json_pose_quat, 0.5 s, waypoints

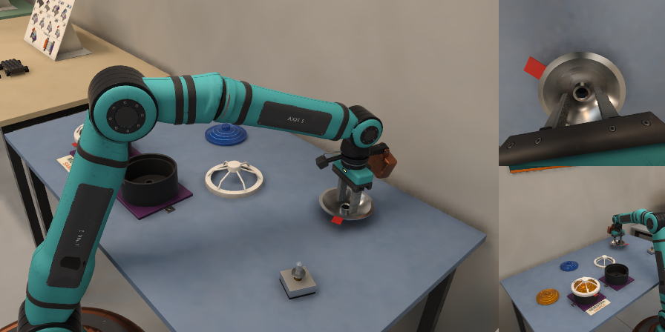R 714 -408 32, 0 0 -100, 48 88 0, 46. Base. Camera -217 -807 757, 67 52 -53, 63 -78 2
{"arm": {"position": [0.714, -0.408, 0.032], "rotation": [0.002, -0.246, -0.969, 0.002], "gripper": 0.046}, "base": [0.000, 0.000, 0.000]}

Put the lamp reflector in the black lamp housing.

{"arm": {"position": [0.713, -0.408, 0.020], "rotation": [-0.002, -0.246, -0.969, 0.003], "gripper": 0.006}}
